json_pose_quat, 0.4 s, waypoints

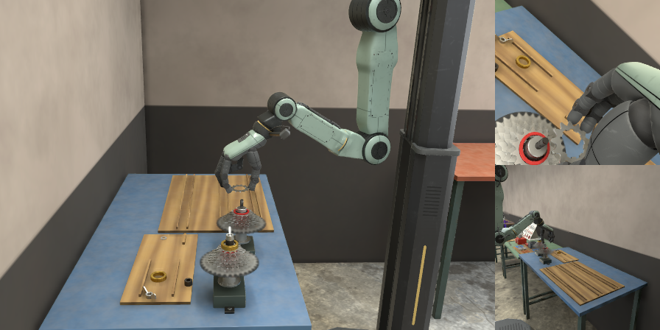R 443 168 208, 0 -1 -100, 97 26 -1, 49, tips 19 20 149, 31 87 150, 8 87 150, -13 49 73. Base. Camera 297 1452 678, 9 -95 -30, -99 -10 2
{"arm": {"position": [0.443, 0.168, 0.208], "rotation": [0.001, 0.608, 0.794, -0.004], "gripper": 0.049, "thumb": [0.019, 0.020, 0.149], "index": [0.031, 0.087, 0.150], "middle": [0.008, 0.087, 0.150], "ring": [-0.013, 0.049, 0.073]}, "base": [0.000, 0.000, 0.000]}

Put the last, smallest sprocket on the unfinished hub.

{"arm": {"position": [0.432, 0.191, 0.182], "rotation": [-0.003, 0.607, 0.795, -0.003], "gripper": 0.034, "thumb": [0.019, 0.026, 0.148], "index": [0.031, 0.084, 0.149], "middle": [0.008, 0.084, 0.149]}}
